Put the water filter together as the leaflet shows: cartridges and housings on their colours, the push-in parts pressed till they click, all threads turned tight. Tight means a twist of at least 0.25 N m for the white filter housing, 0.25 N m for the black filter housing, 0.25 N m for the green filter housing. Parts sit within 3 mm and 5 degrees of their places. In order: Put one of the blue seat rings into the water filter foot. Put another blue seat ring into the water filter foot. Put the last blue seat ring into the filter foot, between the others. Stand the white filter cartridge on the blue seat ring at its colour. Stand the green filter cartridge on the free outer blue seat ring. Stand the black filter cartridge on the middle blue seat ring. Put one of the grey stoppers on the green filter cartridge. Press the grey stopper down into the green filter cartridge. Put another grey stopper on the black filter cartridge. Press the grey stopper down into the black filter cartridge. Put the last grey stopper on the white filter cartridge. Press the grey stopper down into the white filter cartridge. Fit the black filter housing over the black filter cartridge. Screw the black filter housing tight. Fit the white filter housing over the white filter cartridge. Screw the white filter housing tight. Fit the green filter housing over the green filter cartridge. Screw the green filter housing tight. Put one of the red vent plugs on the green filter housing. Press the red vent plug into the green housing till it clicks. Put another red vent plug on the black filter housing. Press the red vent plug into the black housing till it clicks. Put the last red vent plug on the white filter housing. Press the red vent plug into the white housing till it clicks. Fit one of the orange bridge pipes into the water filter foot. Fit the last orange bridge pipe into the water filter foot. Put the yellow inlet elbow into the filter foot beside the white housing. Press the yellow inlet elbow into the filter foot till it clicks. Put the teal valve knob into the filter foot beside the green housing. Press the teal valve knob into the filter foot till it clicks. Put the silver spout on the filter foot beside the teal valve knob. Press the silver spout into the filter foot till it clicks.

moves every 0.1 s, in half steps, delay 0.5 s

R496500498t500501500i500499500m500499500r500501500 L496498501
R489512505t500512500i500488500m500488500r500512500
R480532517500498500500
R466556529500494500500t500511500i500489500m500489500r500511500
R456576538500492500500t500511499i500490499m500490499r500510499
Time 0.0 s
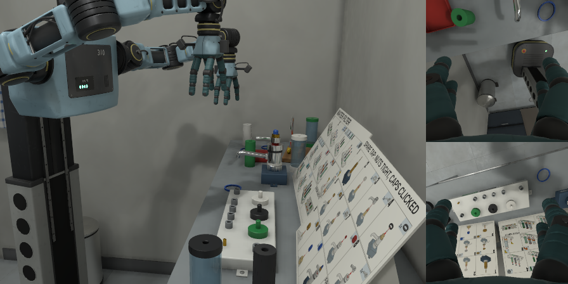C514 R498527496500600500536500593112t519434631i519566631m481566631r481434631e439485447 L513548594500600500464500407112t519566631i519434631m481434631r481566631e455511641

R447590547502490499500t500511500i500489500m500489500r500511500
R444594552502490499500t500511500i500489500m500489500r500511500e510530500
R442594553500488500500t500512500i500489500m500489500r500511500e511528509
R442594553501488502500t500504500i500490500m500490500r500510500e514530517
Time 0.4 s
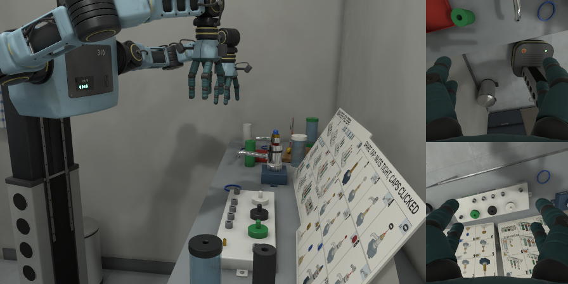C514 R496531498500600500536500593094t519445631i519556632m481556632r481444632e440485447 L513547594500600500464500407112t519566631i519434631m481434631r481566631e455511641

R444596552501488502500t500505500i500496500m500496500r500504500
R445598551503490500500i500496500m500496500r500504500
R446598548502490499500t500507499i500492499m500492499r500508499
R447598547502490499500t500517497i500475495m500475495r500525495
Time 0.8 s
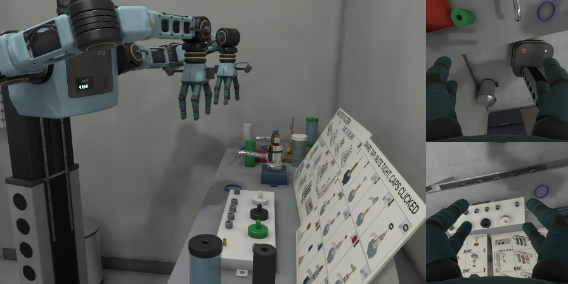C514 R488547507500600500530500595070t519458631i519544631m481544631r481456631e441491445 L513547594500600500464500407112t519566631i519434631m481434631r481566631e455511641

R449600546500488500500t500506499i500491499m500491499r500509499e515546536
R451602545500488500500t500495501i500506501m500506501r500494501e514546541
R453604541500490500500i500513502m500513502r500487502e513548542
R456602538502490499500t500493501e508550543
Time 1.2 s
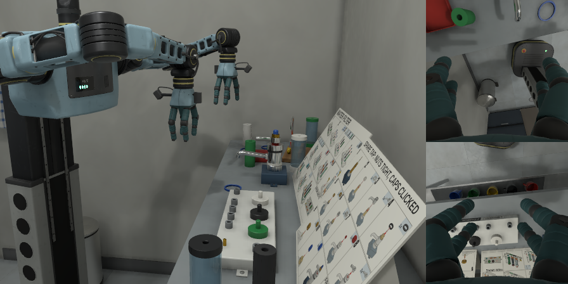C514 R478565516500600500523500597056t519464631i519537631m481537631r481463631e443497448 L513548594500600500464500407112t519566631i519434631m481434631r481566631e455512641

R461590532502492499500e506546540
R468572525502492499500
R479548515
hold
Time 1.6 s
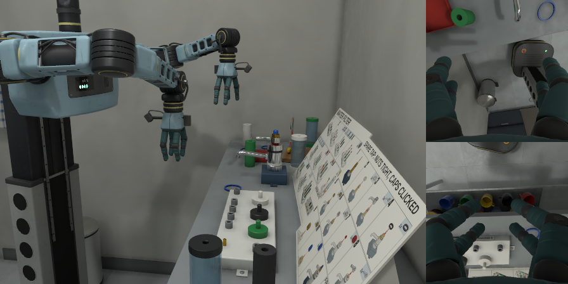C514 R470583525500600499516501599043t519469631i519528631m481528631r481472631e446505455 L513547594500600500464500407112t519566631i519434631m481434631r481566631e455511641

hold
R497500500
hold
hold
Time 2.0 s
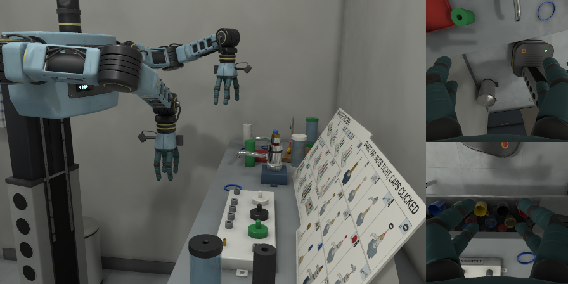C514 R463600531500600499511500599054t519465631i519535631m481535631r481465631e448514462 L513548594500600500464500407112t519566631i519434631m481434631r481566631e455512641

hold
hold
R496498498
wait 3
B503503500
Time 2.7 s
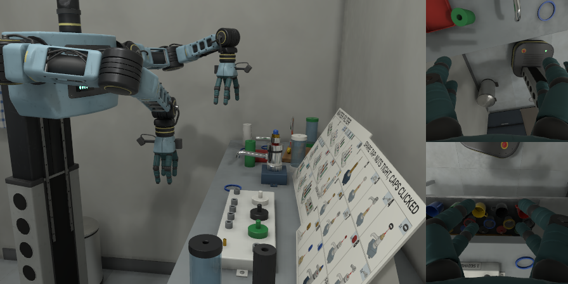C514 R463601531500600500511500599054t519465631i519535631m481535631r481465631e448515463 L513548594500600500464500407112t519566631i519434631m481434631r481566631e455512641

B510509499
B520518498
L506504501 B530526497
B538533496
B544538495
R502500499 B547540495
B547541495
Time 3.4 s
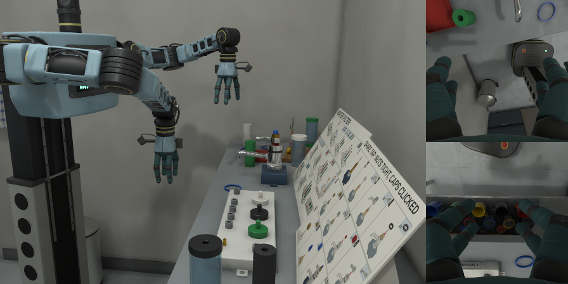C514 R464601532501600500511500599054t519465631i519535631m481535631r481465631e450515464 L514547595500600500464500407112t519566631i519434631m481434631r481566631e457512641

B544539496
B540535496
B534529497
B526522497
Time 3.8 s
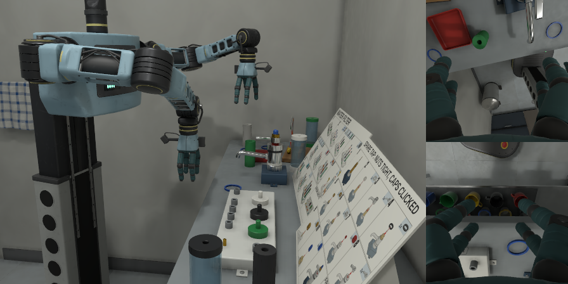C514 R488601539500600500512500599054t519465631i519535631m481535631r481465631e475515472 L539548601500600500462500407112t519566631i519434631m481434631r481566631e485513649

B516514498
hold
hold
hold
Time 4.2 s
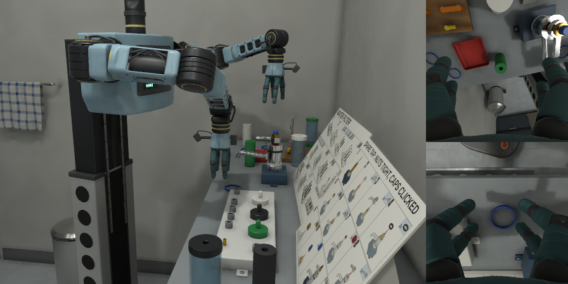C514 R512601546500600500514500599054t519465631i519535631m481535631r481465631e496515478 L563548608500600500461499408112t519566631i519434631m481434631r481566631e509512656

hold
hold
hold
hold
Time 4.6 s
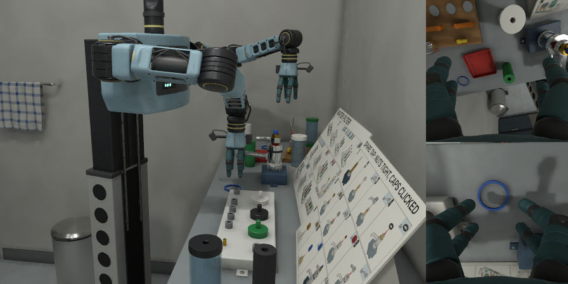C514 R519601548500600500514500599054t519465631i519535631m481535631r481465631e501515480 L571548609499600500461499408112t519566631i519434631m481434631r481566631e514512658

hold
hold
hold
hold
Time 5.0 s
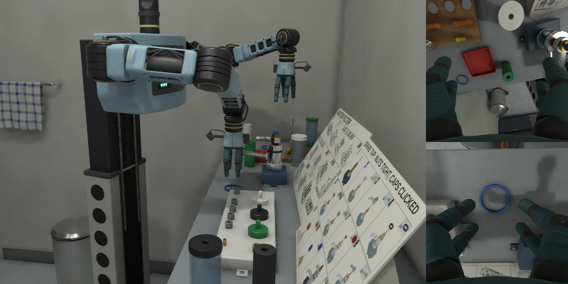C514 R518601548500600500514500599054t519465631i519535631m481535631r481465631e501515480 L570547609500600500461500408112t519566631i519434631m481434631r481566631e514513657

R499502498
R495518496
R493536493
R493550493
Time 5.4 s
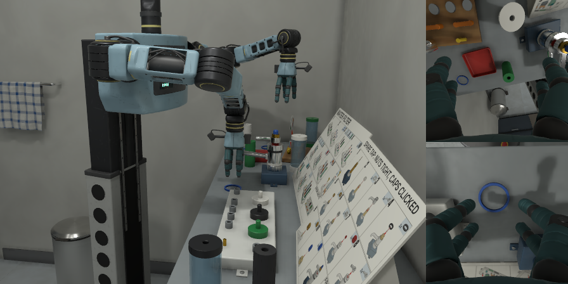C514 R518601548500600500514500599054t519465631i519535631m481535631r481465631e501515480 L570547609500600500461500408112t519566631i519434631m481434631r481566631e514512657

R493554493
R494546495
R495536496
hold
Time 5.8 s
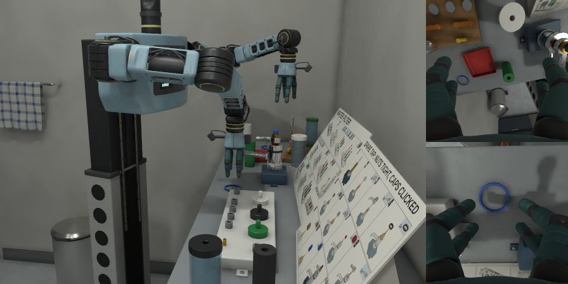C514 R518603548500600500514500599054t519465631i519535631m481535631r481465631e501517480 L570548609500600500461500408112t519566631i519434631m481434631r481566631e514512657

R497508500
hold
hold
hold
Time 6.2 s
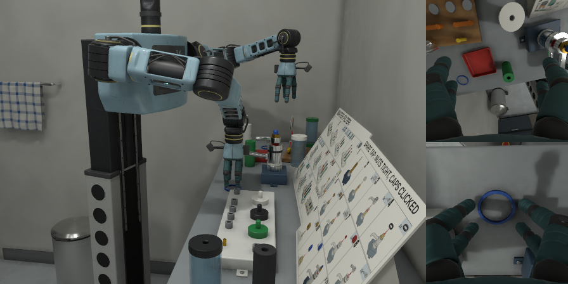C514 R517612547500600500514500599054t519465631i519535631m481535631r481465631e500522481 L570548609500600500461500408112t519566631i519434631m481434631r481566631e514512657

Rt500512500i500488500m500488500r500512500
hold
Rt500512500i500488500m500488500r500512500
R496500498501500502500t500501499i500498499m500498499r500503499
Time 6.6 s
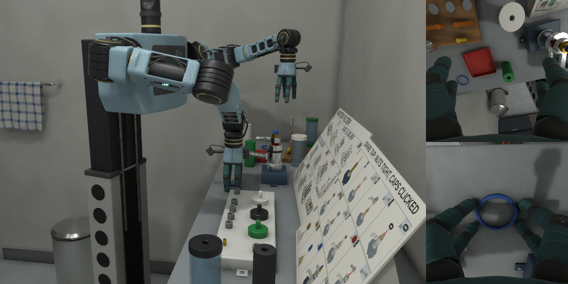C514 R517614547500600500514500599054t519465631i519535631m481535631r481465631e500522481 L570548609500600500461500408112t519566631i519434631m481434631r481566631e514512657

Rt500506499i500491498m500491498r500509498
Rt500509497i500487496m500487496r500513496
Ri500486497m500486497r500513497
R497500500t500510497i500485496m500485496r500514496
R497488500t500511497i500484495m500484495r500516495
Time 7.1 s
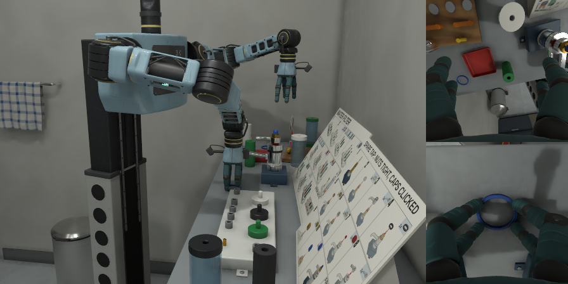C514 R517613547500600500514500599033t519476631i519525632m481525632r481475632e500522481 L570548609500600500461500408112t519566631i519434631m481434631r481566631e514512657

R498474497i500483495m500482495r500517495
R500448486i500482494m500482494e502464479
R501428470e501450467
R504420443
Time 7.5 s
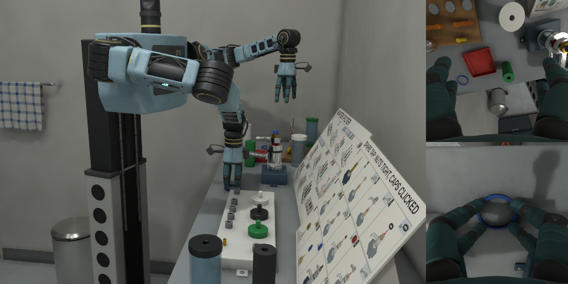C514 R517613547500600500514500599031t519477631i519524631m481524631r481476631e500522481 L570548609500600500461500408112t519566631i519434631m481434631r481566631e514512657

R508422418
R510434397
R512446386
R512458379
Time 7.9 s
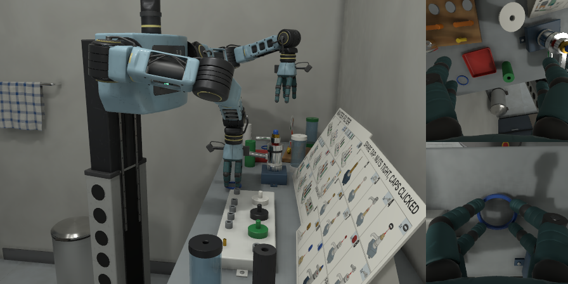C514 R517609546500600500514500599030t519477631i519524631m481524631r481476631e500520479 L570548609500600500461500408112t519566631i519434631m481434631r481566631e514512657

R511466377e448470409
R513474376e444472417 Le502506499
R513480373
R515484372
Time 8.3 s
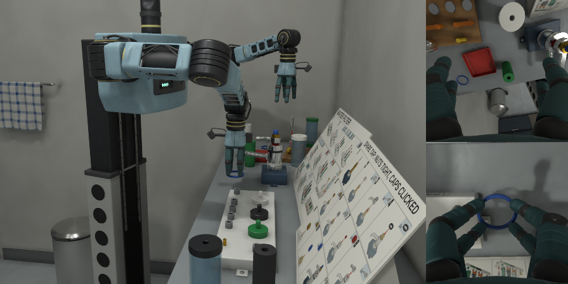C514 R519594531500600501514499599030t519477631i519524631m481524631r481476631e496508461 L570548609500600499461499408112t519566631i519434631m481434631r481566631e514512657

R515486372
R513492373
R513496373e439496452
R513500373e445498460 Le501498502
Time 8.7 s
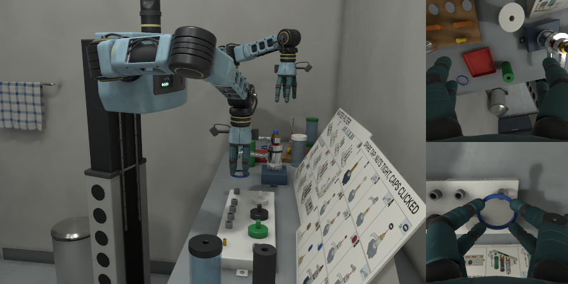C514 R521589512500600501514499599030t519477631i519524631m481524631r481476631e488504449 L570547609500600499461499408112t519566631i519434631m481434631r481566631e514511658

R515506372e450502467
R514514375
R513524383
R510536407
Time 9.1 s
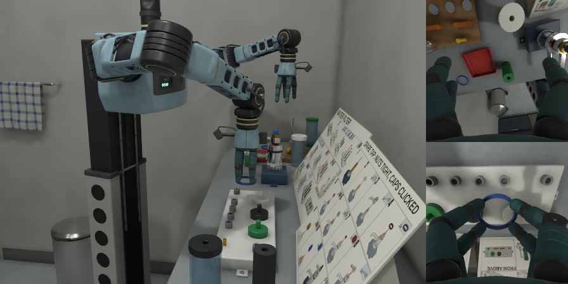C514 R524586489500600501514499599030t519477631i519524631m481524631r481476631e476502436 L570548609500600499461499408112t519566631i519434631m481434631r481566631e514513657

R505542435
R503532466
hold
hold
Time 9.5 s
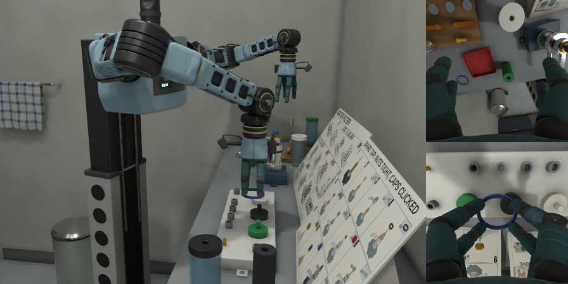C514 R527588464500600501514499599030t519477631i519524631m481524631r481476631e464504429 L570547609500600500461500408112t519566631i519434631m481434631r481566631e514512658

hold
hold
hold
hold
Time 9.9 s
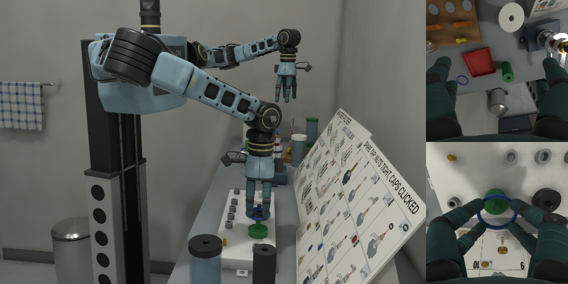C514 R528594453499600501514499599030t519477631i519524631m481524631r481476631e463507428 L570547609500600500461500408112t519566631i519434631m481434631r481566631e514512658

R497512500
R498524501501500502500
R497532502
R498532501500500503500
R497530500
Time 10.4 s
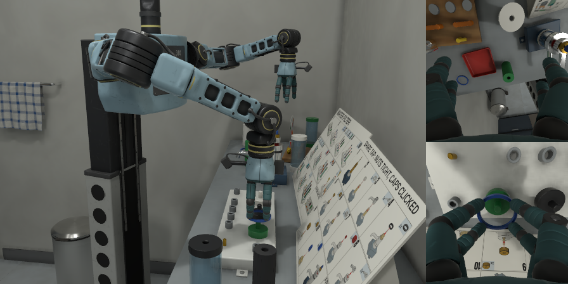C514 R529594453500600500514500599030t519477631i519524631m481524631r481476631e463507428 L570548609500600500461500408112t519566631i519434631m481434631r481566631e514512658

R497526500
R497524500e512506506
R497522500
R497514500
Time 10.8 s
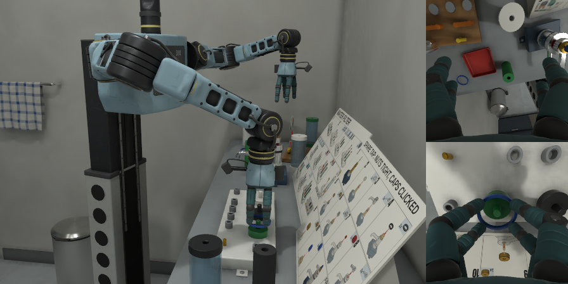C514 R528599453498600501514500599030t519477631i519524631m481524631r481476631e465509429 L570548609500600500461500408112t519566631i519434631m481434631r481566631e514512658

hold
hold
Rt499511497 L494514516t500494500i500506500m500506500r500494500e474426511
R497500500t499506498i500489496m500488496r500511496 L490528534500498500500t500488500i500512500m500512500r500488500
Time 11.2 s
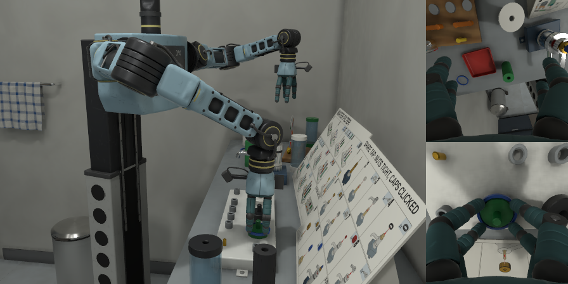C514 R529604453498600500514500599030t519477631i519524631m481524631r481476631e467511430 L570548609500600500461500408112t519566631i519434631m481434631r481566631e514512658

Rt499497500i500500499m500500499r500500499 L486542559500494500500t500488500i500512500m500512500r500488500
R497498500t499491500i500508500m500508500r500492500 L483554580499490498500t500489500i500511500m500511500r500489500
R497492500t499490500i500510500m500510500r500490500 L485562596499490498500t500489500i500511500m500511500r500489500
R497482500m500510501r500490501 L483564605500488500500t500489500i500511500m500511500r500489500
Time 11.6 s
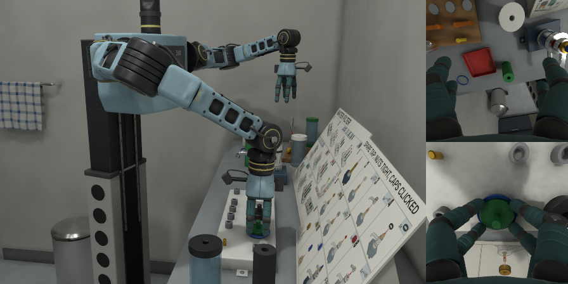C514 R529605453498600500514500599030t519477631i519524631m481524631r481476631e467511430 L570548609500600499461499408112t519566631i519434631m481434631r481566631e514512658

R497464500m500505500r500495500 L483562608500488500500t500489500i500511500m500511500r500489500
R497448500i500502500m500501500r500499500 L483560608502490499500t500490500i500511500m500511500r500489500
R484442502 L483560608502490499500t500496500i500509500m500509500r500491500
R462446502 L486558608502490499500t500496500i500504500m500504500r500496500
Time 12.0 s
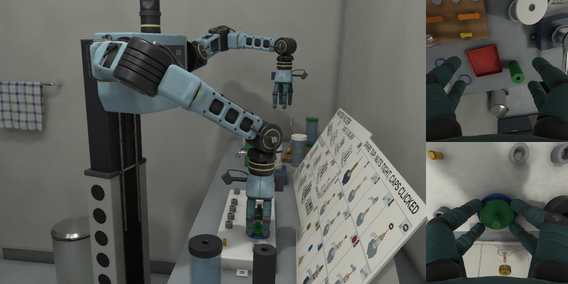C514 R528604453498600500514500599042t519470631i519529631m481529631r481471631e467511430 L568558622500600499465499406084t519549631i519449631m481449631r481551631e502489660

R433464503500500497500 L486560608502488499500
R410484505 L487560607502490499500t500488498i500516497m500516497r500484497
R405498504 L488564604503490500500t500497499i500505499m500505499r500495499
R415506504500500500500 L488566601503490500500t500502500i500499500m500499500r500501500
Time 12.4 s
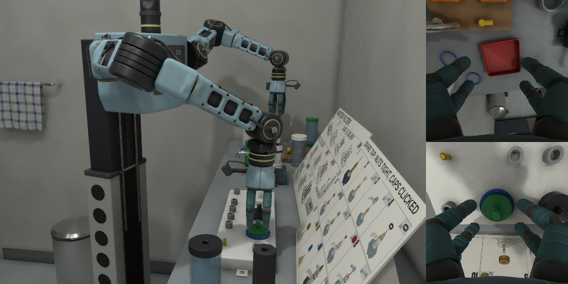C514 R528598453498600500514500599050t518467631i519533631m481534631r481466631e466509429 L566568639500600499470499404061t519538631i519460631m481460631r481540631e498486660

R443506503 L489574596503490500500r500506501
L491580587502490499500
L494578568502492499500i500498500m500498500
R497500500 L497570544502492499500
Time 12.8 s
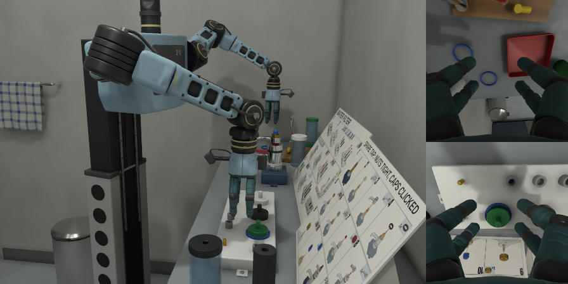C514 R517592454500600500514500599050t518467631i519533631m481533631r481467631e455505425 L565579659500600499477499403045t519531631i519469631m481469631r481531631e497487661

L497550520
hold
hold
hold
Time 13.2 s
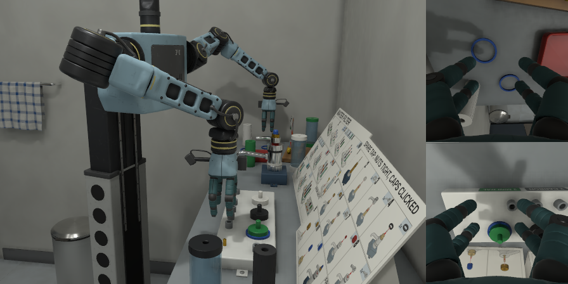C514 R508593455500600500514500599050t518467631i519533631m481533631r481467631e446506422 L563593676500600499483499401053t519535631i519465631m481465631r481534631e501494662

L499498498
hold
L501512502
L504530502
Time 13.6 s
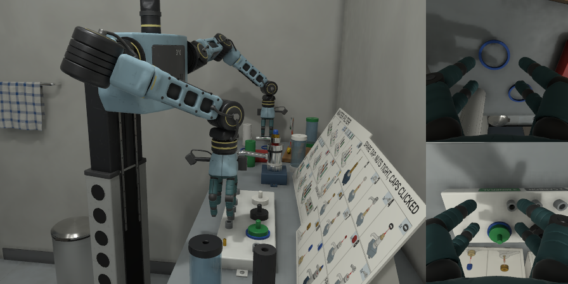C514 R508593455500600500514500599050t518467631i519533631m481533631r481467631e446506422 L563601681500600500486500401054t519535631i519465631m481465631r481535631e504501662

L505546504
L505552504
L502548503
L498538501502500499500
